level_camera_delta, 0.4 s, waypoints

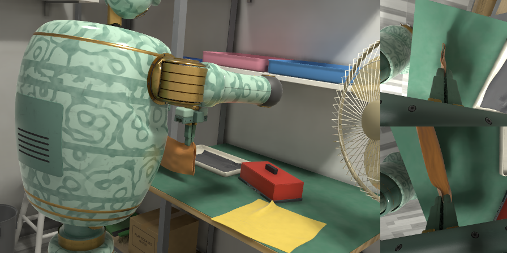R 26 362 1344, 0 100 0, 73 0 68, 3. L -106 362 1481, 1 100 -1, 73 0 68, 2. Base. Camera 519, 2 22 97, 100 -8 0

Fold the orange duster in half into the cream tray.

R489499509501500500503 L489499508500500501498 B500500500
